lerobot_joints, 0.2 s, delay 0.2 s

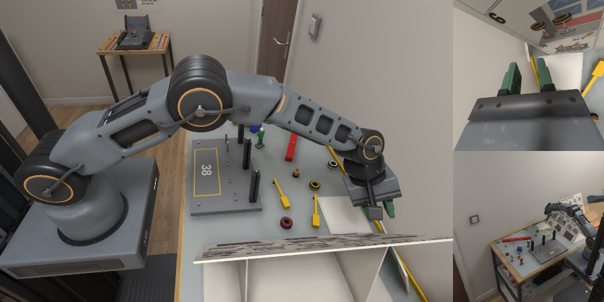R joints 0 55 63 -32 39 123, 732 -65 139, 43 -33 -84, -86 13 -49, 32. Torso joints 572. Base. Camera 347 -345 609, 7 74 -67, 100 -9 1
{"j1.pos": 0.3, "j2.pos": 55.3, "j3.pos": 63.1, "j4.pos": -31.6, "j5.pos": 38.8, "j6.pos": 123.5, "grip.pos": 34, "t1.pos": 571.6, "forward.pos": 0.0, "left.pos": 0.0, "turn_left.pos": 0.0}

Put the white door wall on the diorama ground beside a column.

{"j1.pos": 0.6, "j2.pos": 56.8, "j3.pos": 61.4, "j4.pos": -31.4, "j5.pos": 38.7, "j6.pos": 123.1, "grip.pos": 19, "t1.pos": 571.6, "forward.pos": 0.2, "left.pos": 0.0, "turn_left.pos": 0.0}
